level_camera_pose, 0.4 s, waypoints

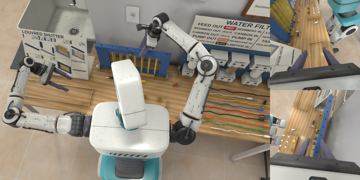R 40 1029 723, -32 95 3, 4 -1 100, 50. L -402 1194 595, 66 75 -10, -15 0 -99, 70. Base. Camera 2106, 0 91 42, 100 0 0
R510757431468595503504499600050 L400798399566575490485500401070 B500500500

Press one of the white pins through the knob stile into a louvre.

R519756409476597492463498593050
